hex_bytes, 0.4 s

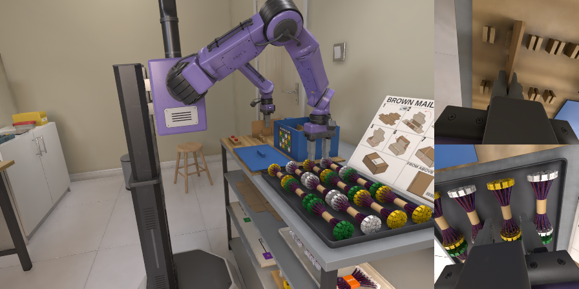R 341 325 857, 0 100 0, 98 0 21, 44. L 265 330 1432, 0 100 0, 20 0 -98, 6. Base. Camera 407, -2 29 96, 100 7 0

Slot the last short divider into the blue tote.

8008008008008008008737FA7FB5F9800800800FF0800800800
